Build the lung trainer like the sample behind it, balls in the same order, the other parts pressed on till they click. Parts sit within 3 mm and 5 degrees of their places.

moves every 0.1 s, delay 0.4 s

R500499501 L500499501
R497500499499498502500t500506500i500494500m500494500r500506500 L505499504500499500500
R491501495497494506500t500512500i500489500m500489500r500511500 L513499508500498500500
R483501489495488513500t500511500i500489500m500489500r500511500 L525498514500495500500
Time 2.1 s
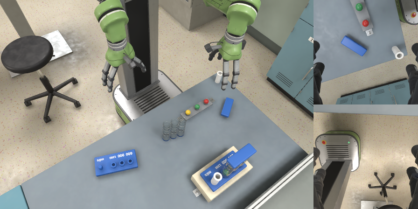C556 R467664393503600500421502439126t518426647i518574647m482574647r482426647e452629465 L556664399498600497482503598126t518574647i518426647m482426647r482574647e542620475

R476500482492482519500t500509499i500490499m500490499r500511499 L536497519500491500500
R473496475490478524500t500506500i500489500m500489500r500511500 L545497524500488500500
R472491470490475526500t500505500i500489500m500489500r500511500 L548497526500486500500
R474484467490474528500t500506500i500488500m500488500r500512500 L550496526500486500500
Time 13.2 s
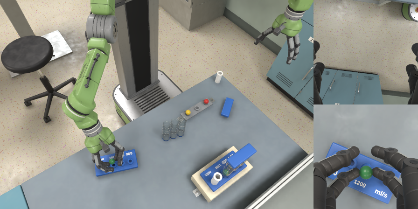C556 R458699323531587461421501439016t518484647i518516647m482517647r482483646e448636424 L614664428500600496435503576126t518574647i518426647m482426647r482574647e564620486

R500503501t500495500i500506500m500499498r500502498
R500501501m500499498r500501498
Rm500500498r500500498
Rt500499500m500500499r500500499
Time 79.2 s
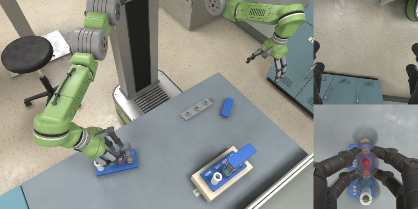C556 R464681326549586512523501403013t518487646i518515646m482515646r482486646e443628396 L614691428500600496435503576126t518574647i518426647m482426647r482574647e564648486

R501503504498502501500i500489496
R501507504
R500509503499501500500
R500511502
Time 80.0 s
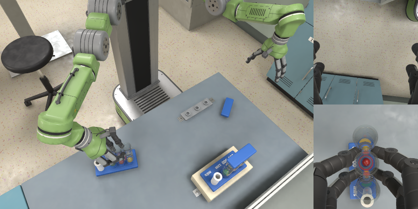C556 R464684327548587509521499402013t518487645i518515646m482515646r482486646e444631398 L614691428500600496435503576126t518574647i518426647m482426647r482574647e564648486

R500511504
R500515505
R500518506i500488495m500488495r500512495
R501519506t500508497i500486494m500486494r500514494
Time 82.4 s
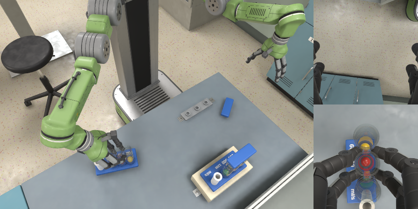C556 R464688327548587509521499402012t519488645i518516646m482514646r482487646e444634398 L614691428500600496435503576126t518574647i518426647m482426647r482574647e564648486

R501502502t500501500i500499500m500498500r500501500
Rt500499500i500501500m500501500r500499500
R500500502i500502500m500502500r500499500
Rt500498500i500503500m500502500r500498500
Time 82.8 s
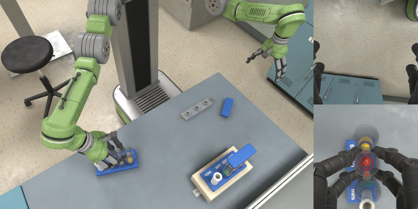C556 R464690327548587509521499402013t519487645i518515646m482515646r482486646e444634398 L614691428500600496435503576126t518574647i518426647m482426647r482574647e564648486

Rt500497500i500503500m500503500r500497500
Rt500492500i500507500m500506500r500493500
Rt500492500i500505500m500506500r500493500
Rt500494501
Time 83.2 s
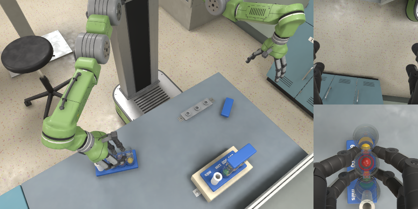C556 R464690327548587509521499402015t519486645i518517646m482516646r482485646e444634398 L614691428500600496435503576126t518574647i518426647m482426647r482574647e564648486

hold
R501496502t500495501i500505501m500505501r500495501
R501488501r500495501
R501478502499499500500t500496500
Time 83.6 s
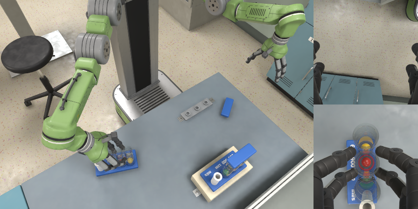C556 R464690327548587509521499402028t519478645i518522646m482522646r482479646e444635398 L614691428500600496435503576126t518574647i518426647m482426647r482574647e564648486

R504465504499497501500t500495500i500505500m500505500r500495500
R511457508499494502500
R524461515498491502500
R536473521498489503500r500498500e520492511
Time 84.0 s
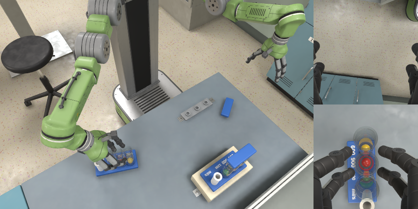C556 R464687327548587509521499402037t519474646i518526647m482526647r482474647e444634398 L614691428500600496435503576126t518574647i518426647m482426647r482574647e564648486

R544489526499488503500m500501500e524503514
R548502528499488503500
R548511529498488503500
R547513528498488503500
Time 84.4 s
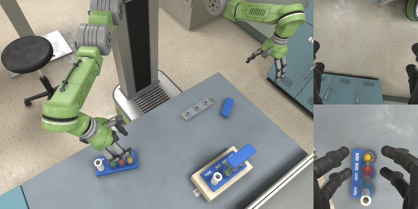C556 R470672331545589511530496405045t519469646i518530647m482530647r482470647e447627400 L614691428500600496435503576126t518574647i518426647m482426647r482574647e564648486

R546514528498488502500
R547514528498489502500
R547514528498489503500e522515512 Le501499499
R547514528498488503500e523514510 Le501498499
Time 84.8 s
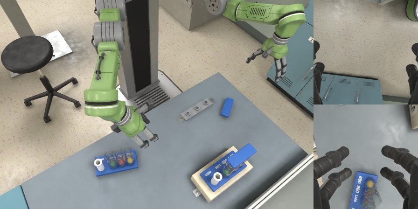C556 R490673342538591515546495412046t519469646i518531647m482531647r482469647e457630407 L614691428500600496435503576126t518574647i518426647m482426647r482574647e564648486

R546514528498488502500e522512509 Le501498499
R546513527498489502500
R546514528498489503500
R546513528498489503500
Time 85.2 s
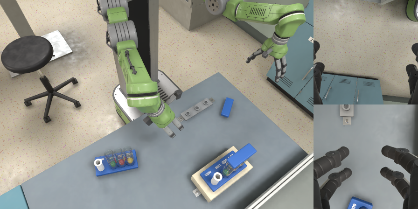C556 R510680354531593518561495421046t519469646i518531647m482531647r482469647e466636414 L614691428500600496435503576126t518574647i518426647m482426647r482574647e564648486

R546514527498489502500
R546514527497489502500
R545514527497489502500
R546513528497489502500
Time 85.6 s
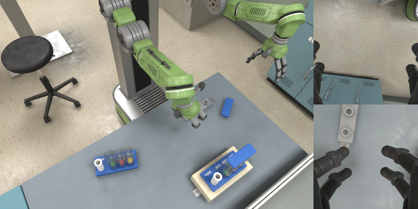C556 R529686365523595520573496432046t519469646i518531647m482531647r482469647e476640418 L614691428500600496435503576126t518574647i518426647m482426647r482574647e563647486

R545514528498489503500
R544515527498489503500
R541515525498490502500
R535515522498493501500
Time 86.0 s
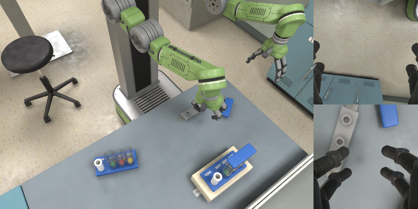C556 R552693378515597520585498447046t519469646i518531647m482531647r482469647e490641422 L614691428500600496435503576126t518574647i518426647m482426647r482574647e563647486

R523514514499496500500
R511511507
R503506502
R499501501
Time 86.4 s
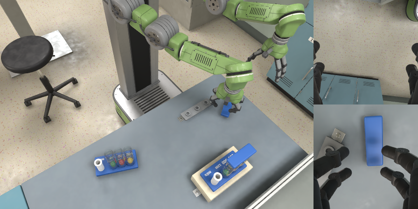C556 R568699387508598520591500459046t519469646i518531647m482531647r482469647e500639423 L614691428500600496435503576126t518574647i518426647m482426647r482574647e563647486

hold
hold
hold
hold
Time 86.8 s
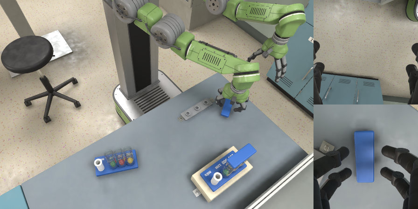C556 R573704390508598519592500461046t519469646i518531647m482531647r482469647e505638424 L614691428500600496435503576126t518574647i518426647m482426647r482574647e563647486

R498499500
hold
R498499500
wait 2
R498508501
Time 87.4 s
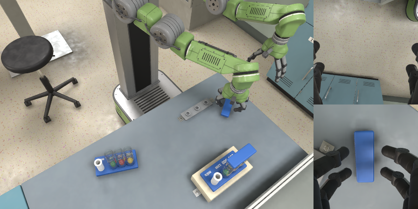C556 R573703390508598519592500461046t519469646i518531647m482531647r482469647e505638424 L614691428500600496435503576126t518574647i518426647m482426647r482574647e563647486

R498515502
R498516502
R498512501499500499500t500503500i500497500m500497500r500503500
R498508501t500508500i500491500m500491500r500509500
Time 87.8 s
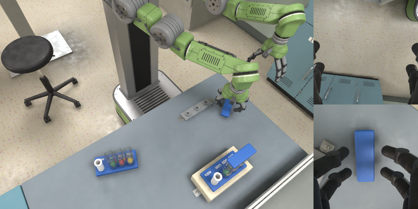C556 R572704390508598519592500461046t519469646i518531647m482531647r482469647e505638424 L614691428500600496435503576126t518574647i518426647m482426647r482574647e563647486

Rt500503500i500498500m500498500r500502500
R499501501500500500500t500511497i500484495m500484495r500517495
Rt500524490i500465484m500465484r500536484
Rt500536481i500451469m500451469r500550469
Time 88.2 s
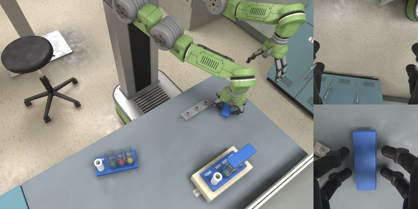C556 R572710390509598519592499461043t519471646i518530647m482530647r482470647e504640424 L614691428500600496435503576126t518574647i518426647m482426647r482574647e563647486

R499499500t500532484i500456474m500456474r500545474
Rt500532483i500456474m500456474r500545473
Rt500533483i500455473m500455473r500545473
R499497500t500533482i500454471m500454471r500546471
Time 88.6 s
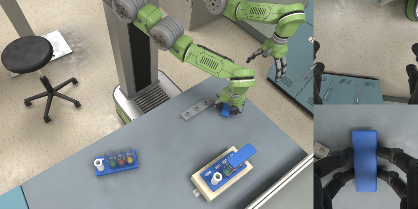C556 R572711390508598519592500461028t519478645i518521645m482522645r482478645e505641424 L614691428500600496435503576126t518574647i518426647m482426647r482574647e563647486

R498490499t500534482i500453470m500453470r500547470
R494482496t500535481i500453469r500548469
R483474489500503500500i500452468m500452468r500549468e490500497
R472470483500506500500t500536480i500451467r500549467e483501495 Le502502498
R462472478500509500500e478502494
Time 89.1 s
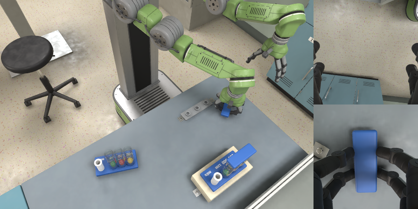C556 R572711390508598519592499461027t519478645i518521645m482521645r482478645e504641424 L614691428500600496435503576126t518574647i518426647m482426647r482574647e563647486

R455477475501511500500e475503494
R452481473501513501500
R451484473500513501500
R451486473500513501500
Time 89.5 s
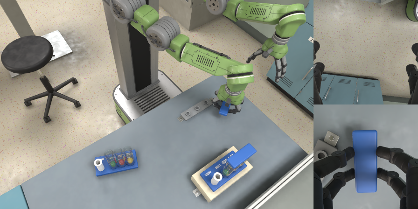C556 R566701386510598518590499457027t519478645i518521645m482521645r482479645e500641423 L614691428500600496435503576126t518574647i518426647m482426647r482574647e564648486

R451486474501512500500
R451485474501512500500
R451485474500512501500
R451485474500513501500
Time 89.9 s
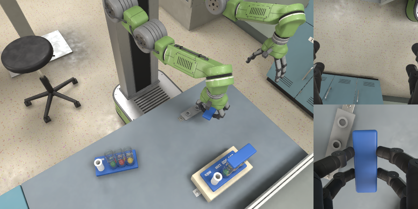C556 R547693374513598516581499442027t519479645i518521645m482521645r482479645e488642422 L614691428500600496435503576126t518574647i518426647m482426647r482574647e563647486

R451486474500513501500
R452486474500512501500e482495487
R452485474500512501500e482494485
R452485474500512500500e482490486 Le501500499
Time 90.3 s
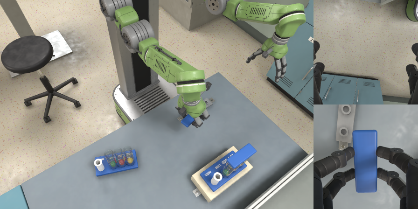C556 R527687363516598514570499428027t519479645i518521645m482521645r482479645e478640419 L614691428500600496435503576126t518574647i518426647m482426647r482574647e564647486

R452484474500512500500e482487485
R452486475500512501500
R452485474499513501500
R452486474500513501500
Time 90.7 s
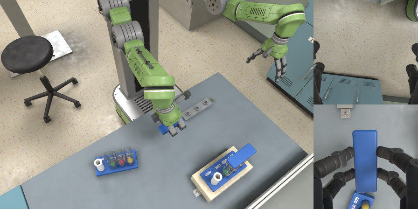C556 R507681352518598512555500417027t519479645i518521645m482521645r482479645e470637415 L614691428500600496435503576126t518574647i518426647m482426647r482574647e564648486

R453488475500512500500
R454493476499511500500
R459499479499509501500
R473506487499506501500e489503489
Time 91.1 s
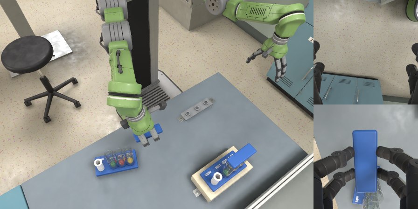C556 R486675340520598508539500408027t519479645i518521645m482521645r482479645e461632409 L614691428500600496435503576126t518574647i518426647m482426647r482574647e564648486

R488512495e495509495
R497509500e499509497 Le501501498
hold
hold
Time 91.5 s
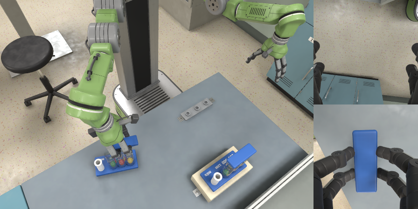C556 R467672329521598505524500403027t519479645i518521645m482521645r482479645e453627401 L614691428500600496435503576126t518574647i518426647m482426647r482574647e564648486

R501499502
R501500501
R501502501
R501505500
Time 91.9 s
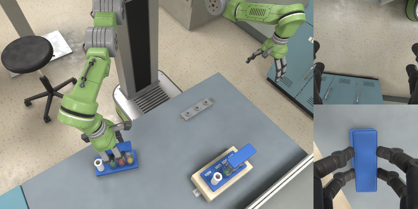C556 R464676327520598504522500402027t519479645i518521645m482521645r482479645e452630400 L614691428500600496435503576126t518574647i518426647m482426647r482574647e564648486

R501509501
R501511502
R500512503
R500513504
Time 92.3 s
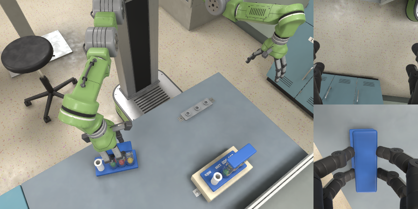C556 R464676327520598504522500402027t519479645i518521645m482521645r482479645e452630400 L614691428500600496435503576126t518574647i518426647m482426647r482574647e564648486

R500518505
R500521506
R500521505
R500520505
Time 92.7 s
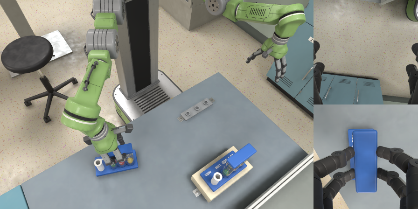C556 R464680327520598504522499402027t519479645i518521645m482521645r482479645e452632401 L614691428500600496435503576126t518574647i518426647m482426647r482574647e564648486

R500514504
R500507502
R500500501
R501494501
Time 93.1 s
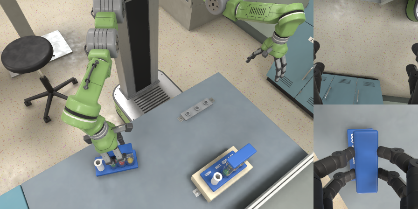C556 R464680327521598502522497402027t519480644i518522645m482522645r482479644e452633401 L614691429500600496435503576126t518574647i518426647m482426647r482574647e564648486

R501493501
hold
hold
hold
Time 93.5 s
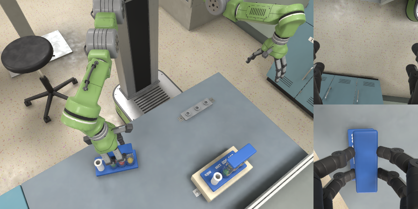C556 R464680327520598504522499402027t519479644i518522645m482522645r482479644e452632401 L614691428500600496435503576126t518574647i518426647m482426647r482574647e564648486

hold
hold
R500501501
R500503501t500527487i500460478m500460478r500539479
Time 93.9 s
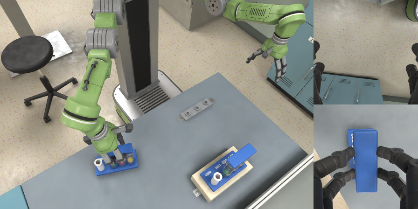C556 R465679327520598504522500402027t519479644i518522645m482522645r482479644e452631401 L614691428500600496435503576126t518574647i518426647m482426647r482574647e564648486

Rt500510496i500485495m500485495r500515495
R500499502500500500500t500499500i500500501m500500501r500500501
Rt500499500i500501500m500501500r500499500
R499498502r500501500
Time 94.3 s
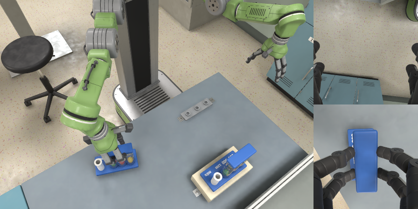C556 R465679327520598504522500402027t519479644i518522645m482522645r482479644e452631401 L614691428500600496435503576126t518574647i518426647m482426647r482574647e564648486

R498491501r500501499
R495483501500501500500t500497500i500503500m500503500r500498500
R491478501499507498500t500492501i500507500m500507500r500493500
R488480503499514497500t500494501i500506500m500506500
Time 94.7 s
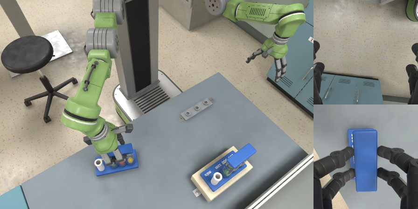C556 R464679327520598504522500402032t519476645i518524646m482524646r482477646e452631400 L614691428500600496435503576126t518574647i518426647m482426647r482574647e564648486

R486484504499518496500t500491501i500509501m500508501r500491501e491500507 Le501499499
R484486503499519496500t500488501i500511501m500511501r500488501
R483488503498519496500t500488501i500512501m500512501r500488501
R482490503498519496500m500509500
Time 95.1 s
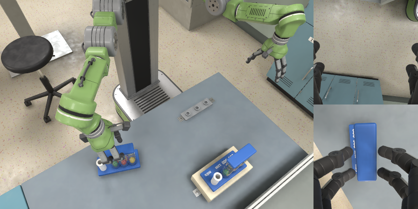C556 R462674326521598503518499402037t519473645i518527646m482527646r482475645e451628401 L614691428500600496435503576126t518574647i518426647m482426647r482574647e564648486

R482492504498519495500r500495500
R481492505499519495500
R481493505499519496500
R481493504498519496500
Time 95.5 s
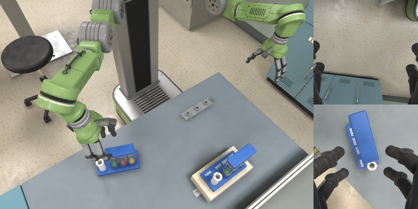C556 R456668327527596494491497400062t519460647i518538647m482538647r482462646e447628405 L614691428500600496435503576126t518574647i518426647m482426647r482574647e564648486

R481494504498519496500
R481495505498519496500
R481495505498519496500
R481495505499519496500
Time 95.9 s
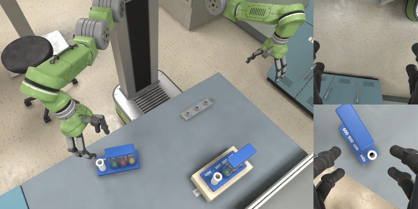C556 R448665328530594484463496407070t519457647i518543647m482543647r482458646e443630410 L614691428500600496435503576126t518574647i518426647m482426647r482574647e564648486

R480496504499519496500
R481498504498518496500
R484502504498514497500
R488504503499509498500
